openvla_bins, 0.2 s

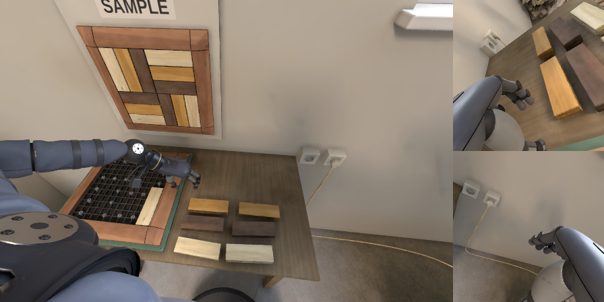R 464 128 248, 0 68 73, 41 -67 62, 96, tips 15 -12 123, 21 106 124, 4 106 125, -13 107 122, -28 104 102. L -150 129 679, 12 68 72, -99 13 4, 53, tips 15 -13 124, 24 -81 126, 6 -81 125, -10 -40 66, -21 -39 59. Base. Head 24 47. Camera 655, 0 -68 -73

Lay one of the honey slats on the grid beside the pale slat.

128 128 128 128 128 128 255 128 128 128 128 128 128 128 128 128 128 128 128 128 128 128 139 128 128 129 107 110 142 128 128 128 128 128 128 128 128 128 128 128 128 128 128 128 128 128 128 128 128
